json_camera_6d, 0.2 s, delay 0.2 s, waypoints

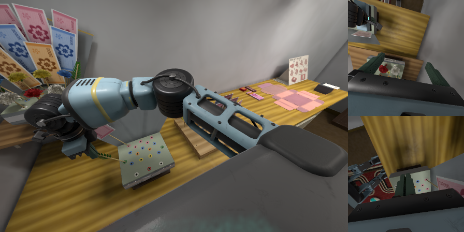R -298 142 432, 3 74 67, -43 -60 68, 3. L -536 -73 203, 0 75 66, -90 28 -32, 110. Base. Head -26 41. Camera 650, 0 -75 -66
{"right": {"position": [-0.298, 0.142, 0.432], "rotation": [-0.902, 0.313, -0.297, -0.430, -0.599, 0.676], "gripper": 0.003}, "left": {"position": [-0.536, -0.073, 0.203], "rotation": [0.427, 0.595, -0.681, -0.904, 0.278, -0.325], "gripper": 0.110}, "base": [0.000, 0.000, 0.000], "head": [-0.449, 0.720]}

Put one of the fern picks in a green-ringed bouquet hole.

{"right": {"position": [-0.294, 0.146, 0.439], "rotation": [-0.907, 0.303, -0.294, -0.421, -0.604, 0.676], "gripper": 0.000}, "left": {"position": [-0.535, -0.073, 0.204], "rotation": [0.434, 0.594, -0.677, -0.901, 0.286, -0.326], "gripper": 0.110}, "base": [0.000, -0.001, -0.001], "head": [-0.448, 0.720]}
